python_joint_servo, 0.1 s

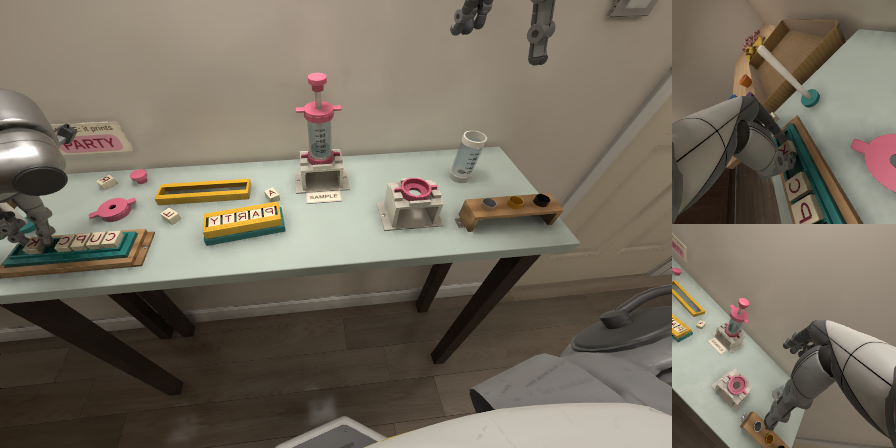R joints 20 121 12 110 -67 74 -150, 439 -352 337, 0 0 -100, 100 0 0, 104, tips 9 -10 133, 25 112 135, 7 113 135, -11 113 131. L joints 91 65 -96 112 77 -103 135, 618 357 44, -16 4 -99, -26 -96 0, 8, tips 16 -34 133, 17 -68 134, 7 -49 67, -11 -47 60. Torso joints 613. Base. Camera 127 -29 449, 62 -24 -75, -35 -94 0
right.servo_j([0.342, 2.114, 0.213, 1.923, -1.165, 1.291, -2.610])
right.gripper.move(0.104)
right.move_thumb(0.009, -0.010, 0.133)
right.move_index(0.025, 0.112, 0.135)
right.move_middle(0.007, 0.113, 0.135)
right.move_ring(-0.011, 0.113, 0.131)
left.servo_j([1.582, 1.141, -1.669, 1.950, 1.350, -1.793, 2.353])
left.gripper.move(0.008)
left.move_thumb(0.016, -0.034, 0.133)
left.move_index(0.017, -0.068, 0.134)
left.move_middle(0.007, -0.049, 0.067)
left.move_ring(-0.011, -0.047, 0.060)
torso.move(0.613)
base.move(0.000, 0.000, 0.000)

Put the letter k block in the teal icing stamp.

left.servo_j([1.581, 1.141, -1.669, 1.950, 1.350, -1.791, 2.353])
left.move_index(0.017, -0.069, 0.135)
left.move_middle(0.007, -0.048, 0.068)
left.move_ring(-0.011, -0.046, 0.060)
